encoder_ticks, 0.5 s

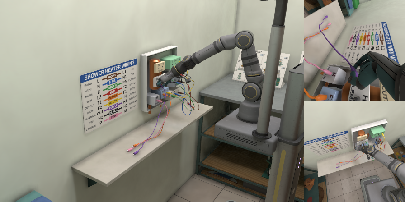R joints -1 10 16 114 65 12 -125, 538 172 265, 58 -17 -80, 35 93 6, 1, tips 14 29 90, 15 48 92, 5 37 53. Torso joints 589. Base. Camera -478 1497 835, 59 -72 -37, -77 -63 1
2032,2166,2229,3342,2785,2179,629,1,14,29,90,15,48,92,5,37,53,589,0,0,2048

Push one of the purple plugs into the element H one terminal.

2088,2208,2184,3225,2634,2515,595,0,16,42,83,18,36,84,5,37,53,589,0,0,2048
